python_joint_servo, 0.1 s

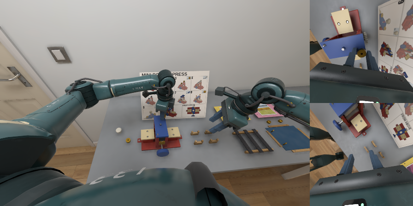R joints 75 45 -78 108 -90 77 -30, 439 -111 213, 1 35 -94, 100 0 1, 46. L joints 69 29 -76 93 -108 94 151, 473 106 152, 0 -1 -100, 100 0 0, 30. Torso joints 465. Base. Camera 107 27 597, 68 23 -70, 32 -95 0
right.servo_j([1.313, 0.791, -1.353, 1.882, -1.565, 1.339, -0.526])
right.gripper.move(0.046)
left.servo_j([1.197, 0.504, -1.318, 1.631, -1.888, 1.647, 2.639])
left.gripper.move(0.030)
torso.move(0.465)
base.move(0.000, 0.000, 0.000)

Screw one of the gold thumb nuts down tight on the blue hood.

right.servo_j([1.314, 0.792, -1.352, 1.884, -1.565, 1.339, -0.525])
left.servo_j([1.206, 0.507, -1.331, 1.635, -1.881, 1.638, 2.512])
left.gripper.move(0.000)
